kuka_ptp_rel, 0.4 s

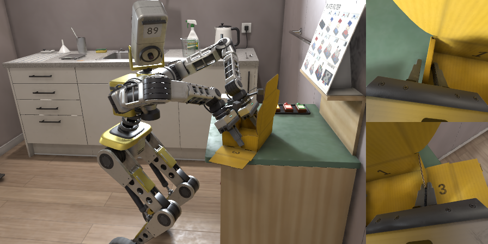R joints 114 32 -116 115 -115 69 -85, 499 -113 831, 59 -5 -80, -8 -100 0, 2. L joints 119 21 -126 104 -109 60 -98, 535 97 823, 59 8 -80, -8 -98 -16, 28. Torso joints 237. Base. Camera 757 -1172 1348, -40 84 -37, 91 41 -4

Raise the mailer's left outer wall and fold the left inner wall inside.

R: GRIP(0.0)
L: PTP_REL {A1 -0.03, A2 -0.18, A3 0.01, A4 -0.13, A5 0.07, A6 0.01, A7 -0.04}
